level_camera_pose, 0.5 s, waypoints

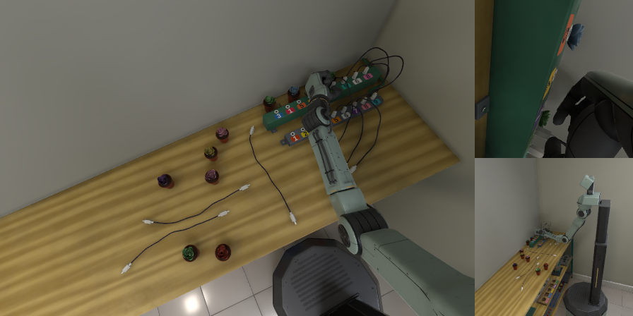R 286 753 596, 79 34 51, -55 2 83, 11, tips 20 35 128, 24 76 131, 8 53 80, -14 50 71. Base. Camera 840, -10 92 37, 99 11 0
R571688399579534551445502583011t500500500i500500500m500500500r500500500 B500500500

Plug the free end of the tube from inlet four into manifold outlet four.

R564677384560568542438506578014t502498500i500503500m499499510r500498509
